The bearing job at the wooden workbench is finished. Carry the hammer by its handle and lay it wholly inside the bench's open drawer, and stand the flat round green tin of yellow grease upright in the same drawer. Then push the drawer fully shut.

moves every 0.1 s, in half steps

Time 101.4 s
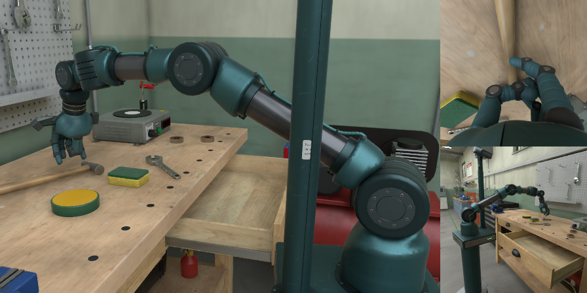C516 R396585516479596521434471569000t500526605i535501642m512530647r488530647l465501641

R499506501499498499500t500474518i500574504m500499487r500499487l500574505
R497512503498498496500t500447521i500593493m500502487r500502487l500593494
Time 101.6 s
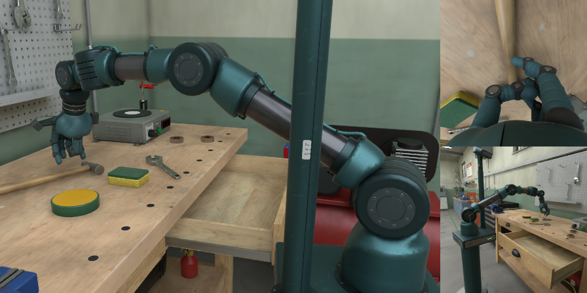C516 R396585516479596520434471569000t500523609i535514648m512528644r488528644l465514648

R497518506497498494500t500449519
R496520504496496496500t500461510m500501493r500501493
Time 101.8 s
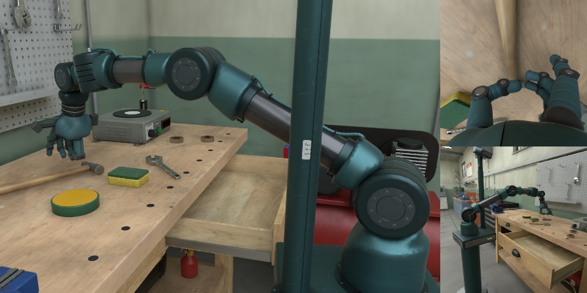C516 R396587516481596519433473569015t500496624i535581644m512529634r488529634l465581644

R496520507496496496500t500475504m500499496r500499496l500515491
R497522506496496496500t500487501i500512491l500512491
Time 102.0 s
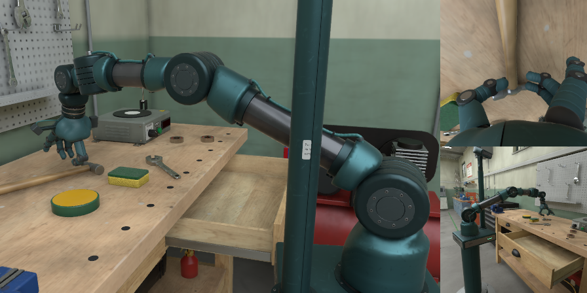C516 R396589517482597517431475568031t500479627i535593637m512528631r488528631l465593637

R496524504496498496500t500491501l500509492
R496524504497498497500
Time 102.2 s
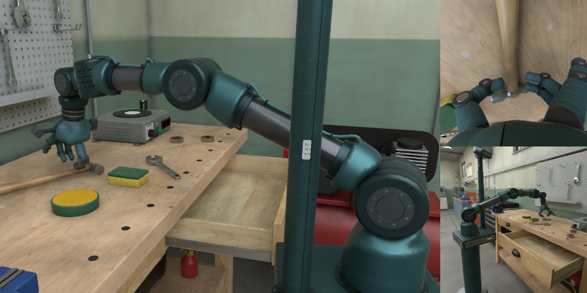C516 R395591518483597516430477568035t500474626i535600632m512528631r488528631l465600631

R497528500t500496503
R499526501499500499500t500498502
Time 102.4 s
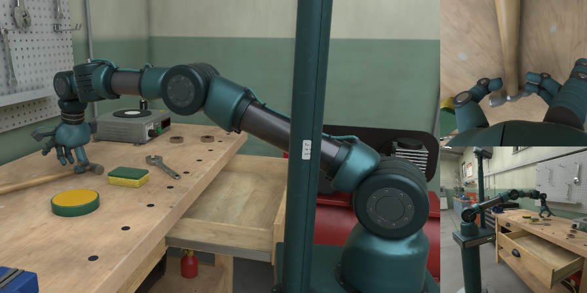C516 R395594518484598515430478568039t500471627i535602630m512528631r488528631l465599632

R499526501t500499501i500501499l500502498
R499522501499500499500
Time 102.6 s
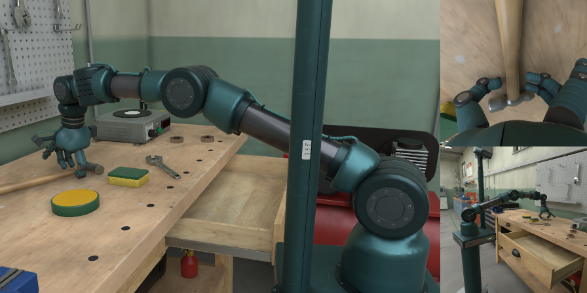C516 R395597518485598515430479568039t500470628i535602630m512528631r488528631l465598633

R500512500l500502498
hold
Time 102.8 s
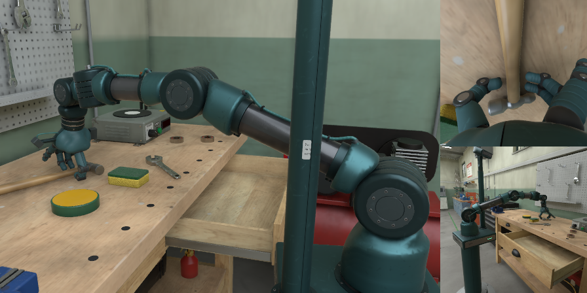C516 R395598518485598514430479568039t500470628i535603629m512528631r488528631l465597634

Rl500502498
hold
Rt500499501
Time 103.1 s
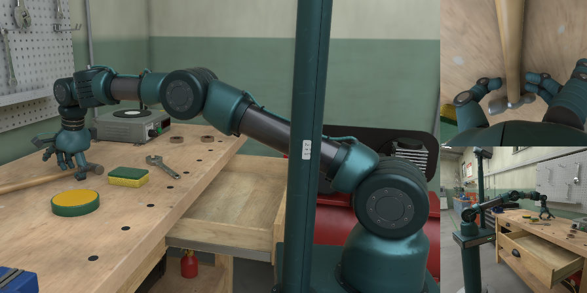C516 R395598518485598514430479568039t500470628i535603629m512528631r488528631l465595635

Rt500503501m500497500r500497500l500507494
Rt500505501m500495500r500495500
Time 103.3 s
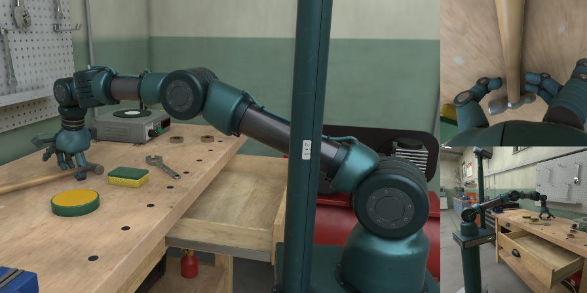C516 R395598518485598514430480568038t500471628i535603629m512527631r488527631l465597634

hold
Rm500495500r500495500
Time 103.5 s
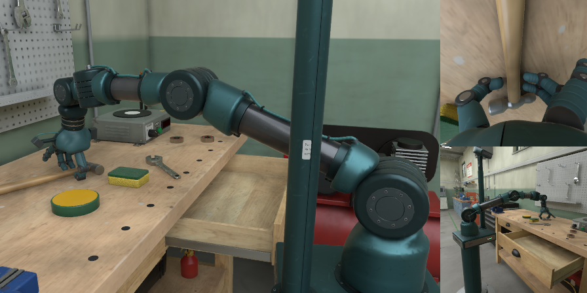C516 R395598518485598514429480568033t500473628i535603629m512524630r488524630l465600632

R499506501t500503500m500495500r500495500
Rt500503500m500495500r500495500
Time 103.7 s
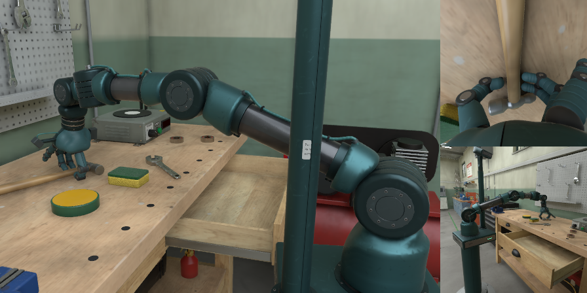C516 R395598518485598514429480568029t500474629i535603629m512521630r488521630l465601631

Rt500504500m500495500r500495500
Rt500504500m500495500r500495500
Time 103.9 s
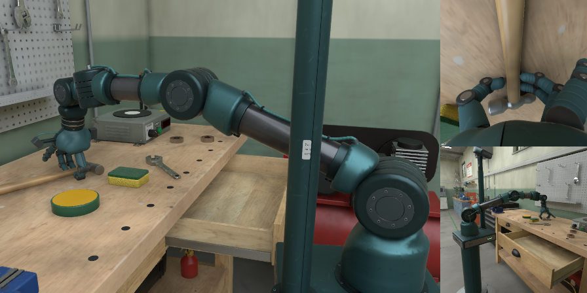C516 R395598518485598514429480568026t500475629i535603629m512519631r488519631l465601631

Rt500504500m500495500r500501500
Rt500504500m500501500r500501500
Rt500500499m500499500r500499500
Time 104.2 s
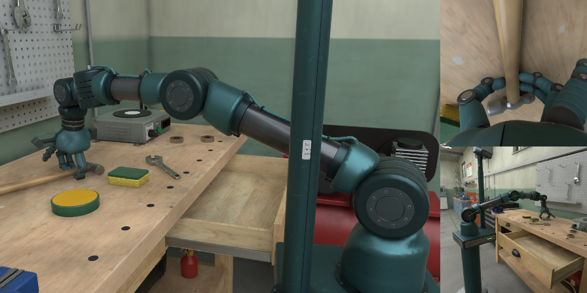C516 R395598518485598514429479568022t500478629i535603629m512517631r488519631l465601631

Rt500505497i500497502m500495497r500494497l500500499
Rt500510494i500494505m500489495r500489495l500497502
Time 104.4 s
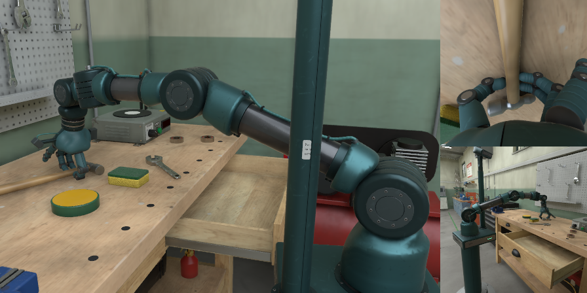C516 R395598518485598514430479568020t500478628i535601630m512516630r488517630l465599632

Rt500515492i500494505m500486493r500486493l500494504
R500496500i500494505m500488494r500488494l500494504
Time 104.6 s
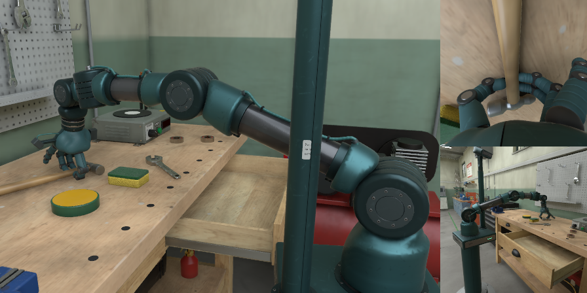C516 R395598518485598514429480568018t500479627i535598633m512515630r488516630l465595636

R501484499t500515493i500494505m500487494r500487494l500496503
R503468497i500493505l500498501
